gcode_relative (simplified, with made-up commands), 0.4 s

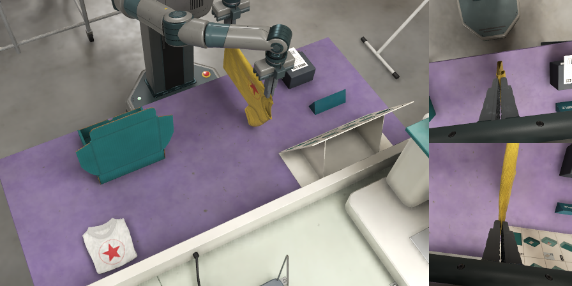R 715 42 275, 0 -1 -100, 0 100 -1, 4. L 414 43 275, 0 0 -100, 0 100 0, 4. Base. Camera 1621 -663 1669, -48 26 -84, 45 89 2

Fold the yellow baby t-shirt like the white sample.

T1 G91 G1 X0.2 Y-26.3 Z-22.7 A0.0 B0.0 C0.0 S2.1
T2 G91 G1 X0.5 Y-26.2 Z-22.6 A0.0 B0.0 C0.0 S2.2
